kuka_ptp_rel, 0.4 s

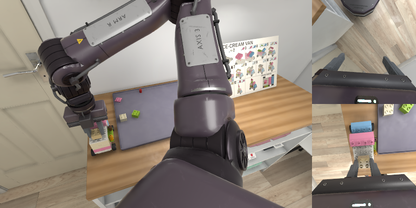R joints -31 135 35 122 -63 28 20, 415 -245 129, 0 0 -100, -71 -70 0, 30. L joints 121 21 -115 93 -76 28 159, 504 90 140, 0 0 -100, 0 100 0, 110. Torso joints 628. Base. Head -63 43. Camera 94 -75 545, 33 -65 -69, -89 -45 0

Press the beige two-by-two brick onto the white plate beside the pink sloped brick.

R: PTP_REL {A1 -0.37, A2 0.15, A3 -0.75, A4 -1.25, A5 0.26, A6 -0.02, A7 -1.25}
R: GRIP(0.0)
L: PTP_REL {A1 -0.06, A2 -0.10, A3 -0.05, A4 -0.19, A5 0.01, A6 0.04, A7 -0.10}
